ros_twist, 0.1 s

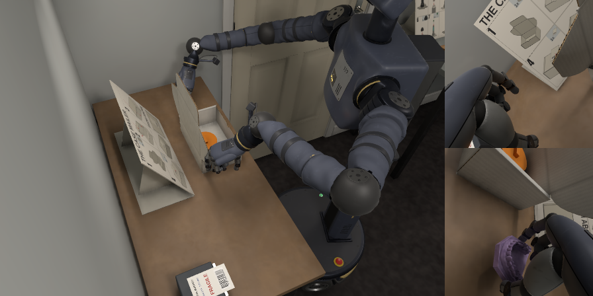R 641 -286 54, 30 -2 -95, 7 100 0, 42, tips 15 8 124, 15 86 125, 7 44 64, -10 41 57, -21 41 52. L 500 221 212, 0 0 -100, -100 0 0, 47, tips 15 -5 124, 15 -89 125, 6 -43 74, -10 -41 66, -21 -39 60. Base. Camera 537 889 1068, -4 -66 -75, -100 4 1

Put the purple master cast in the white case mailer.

right_twist: {linear: {x: -0.033, y: 0.054, z: 0.141}, angular: {x: -0.01, y: 0.00, z: -0.61}}
right_gripper: {position: 0.027}
right_thumb: {thumb_x: 0.000, thumb_y: 0.000, thumb_z: 0.000}
right_index: {index_x: 0.000, index_y: 0.000, index_z: 0.000}
right_middle: {middle_x: 0.000, middle_y: 0.000, middle_z: 0.000}
right_ring: {ring_x: 0.000, ring_y: 0.000, ring_z: 0.000}
right_little: {little_x: 0.000, little_y: 0.000, little_z: 0.000}
left_twist: {linear: {x: 0.000, y: 0.000, z: 0.000}, angular: {x: 0.00, y: 0.00, z: 0.00}}
left_gripper: {position: 0.047}
left_thumb: {thumb_x: 0.000, thumb_y: 0.000, thumb_z: 0.000}
left_index: {index_x: 0.000, index_y: 0.000, index_z: 0.000}
left_middle: {middle_x: 0.000, middle_y: 0.000, middle_z: 0.000}
left_ring: {ring_x: 0.000, ring_y: 0.000, ring_z: 0.000}
left_little: {little_x: 0.000, little_y: 0.000, little_z: 0.000}
cmd_vel: {linear: {x: 0.000, y: 0.000}, angular: {z: 0.00}}
